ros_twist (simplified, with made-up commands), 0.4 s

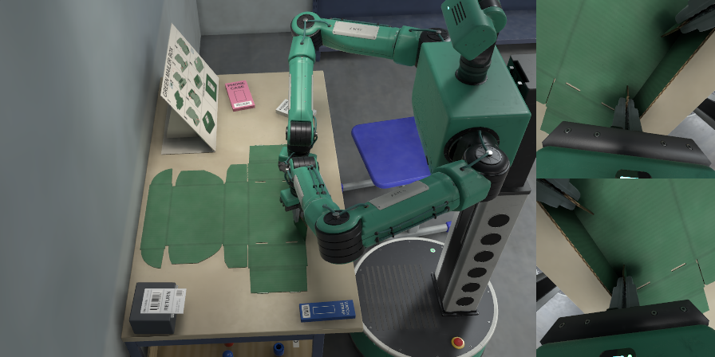R 502 -63 59, 6 0 -100, 94 -35 6, 3. L 503 83 58, 6 1 -100, -93 -36 -6, 3. Base. Camera 593 1193 1441, 0 -68 -74, -100 3 -3

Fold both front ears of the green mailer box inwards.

right_twist: {linear: {x: -0.005, y: 0.001, z: 0.002}, angular: {x: 0.02, y: 0.00, z: 0.06}}
right_gripper: {position: 0.009}
left_twist: {linear: {x: -0.005, y: 0.003, z: 0.000}, angular: {x: 0.01, y: 0.00, z: -0.06}}
left_gripper: {position: 0.009}
cmd_vel: {linear: {x: 0.000, y: 0.000}, angular: {z: 0.000}}
